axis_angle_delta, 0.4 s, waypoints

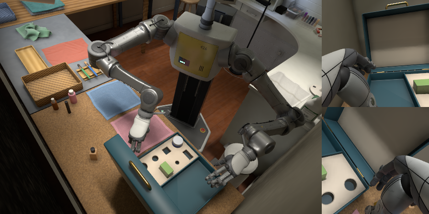R 657 -7 134, -1 -1 -100, 100 4 -1, 42, tips 14 21 134, 26 80 136, 7 79 136, -11 44 71. L 615 325 151, 27 -54 -80, -94 5 -34, 104, tips 9 10 133, 25 -112 135, 6 -113 135, -11 -113 131. Base. Camera 1119 234 1016, -61 -23 -76, -46 88 11

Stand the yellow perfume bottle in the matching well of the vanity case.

right position: 3.1 -8.0 0.5; rotation: 0.02 -0.02 1.00 15.4; gripper: 4.3; thumb: 0.0 0.0 0.0; index: 0.0 -0.1 0.0; middle: 0.0 0.0 0.0; ring: 0.0 0.0 0.0
left position: 0.0 0.0 0.0; rotation: 0.99 0.09 -0.06 0.1
base: 0.0 0.0 0.0
